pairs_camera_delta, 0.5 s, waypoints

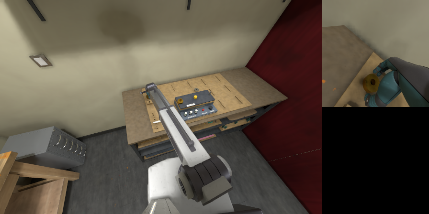R -125 -117 1089, 1 61 79, -28 -76 59, 59, tips 15 10 122, 24 85 123, 6 84 123, -9 31 78, -18 32 70. Base. Camera 1658, 0 -60 -80

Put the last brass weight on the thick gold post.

position x=+0 y=+4 z=+5 rotation rx=+0.1 ry=+0.0 rz=+0.0 grip=+1 thumb thumb_x=+0 thumb_y=+0 thumb_z=+0 index index_x=+0 index_y=+0 index_z=+0 middle middle_x=+0 middle_y=+0 middle_z=+0 ring ring_x=+0 ring_y=+0 ring_z=-1 little little_x=+0 little_y=+0 little_z=+1 | base forward=+0 left=+0 turn_left=+0.0
